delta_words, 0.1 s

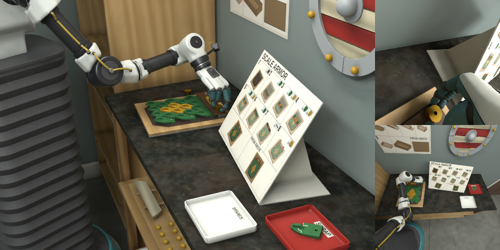R 77 699 1557, -1 100 0, 72 0 -69, 28, tips 16 24 124, 23 66 126, 6 68 125, -10 43 56, -22 42 51. Base. Camera 748, -2 44 90, 100 4 0

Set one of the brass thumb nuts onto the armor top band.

R left 1 ccw 26 open 2t500499500i500503500m500502500r500499502l500499501 B500500500
